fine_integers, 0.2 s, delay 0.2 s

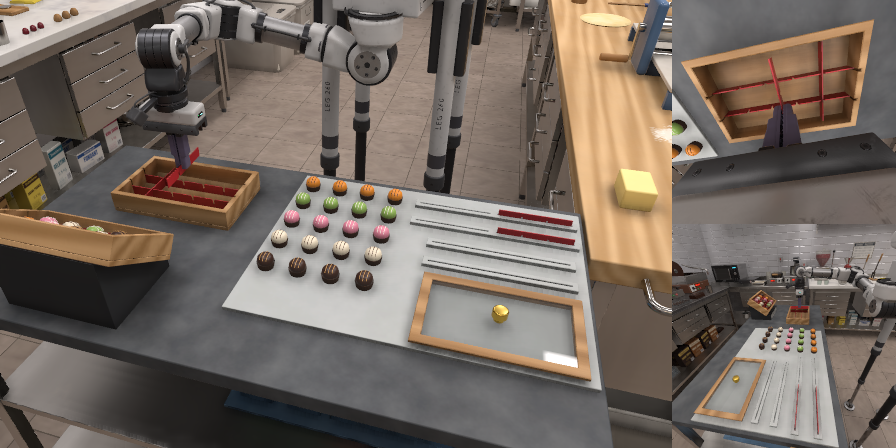R 662 -250 88, -2 0 -100, 14 -99 0, 1. Base. Camera 1403 371 603, -75 -30 -59, -37 93 0
66179,-24986,8807,-31332,-2178,241,128,0,0,0

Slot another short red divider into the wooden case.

66823,-26865,7296,-31456,-1497,230,28,-19,-17,-1
